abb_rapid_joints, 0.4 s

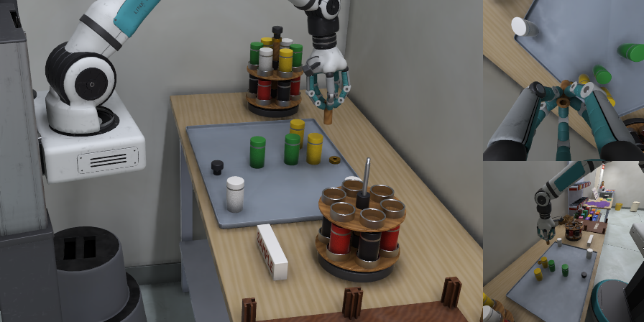R joints -10 38 84 -8 53 -57, 693 86 213, 12 -10 -99, 31 95 -6, 17, tips 0 -16 146, 16 -5 146, 10 13 145, -10 14 146, -15 -5 145. Torso joints 719. Base. Camera -131 -1327 873, 34 82 -46, 93 -37 3
MoveAbsJ [-10.3,37.7,83.9,-8.5,53.0,-56.8], vmax, fine, tool0;
g_MoveTo 16.8;
Set_thumb [0.0,-15.6,145.5];
Set_index [15.6,-5.1,145.5];
Set_middle [10.0,13.5,145.2];
Set_ring [-9.8,13.6,145.6];
Set_little [-15.1,-5.3,145.2];
Set_torso [719.2];
Set_base [0.0,0.0,0.0];

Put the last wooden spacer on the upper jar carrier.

MoveAbsJ [-1.7,30.4,90.8,-7.0,53.1,-66.3], vmax, fine, tool0;
g_MoveTo 1.8;
Set_thumb [0.0,-6.7,140.5];
Set_index [3.3,-1.6,138.7];
Set_middle [3.0,4.4,139.2];
Set_ring [-0.9,2.6,137.7];
Set_little [-5.0,-1.7,139.4];
Set_base [-0.1,0.1,0.0];
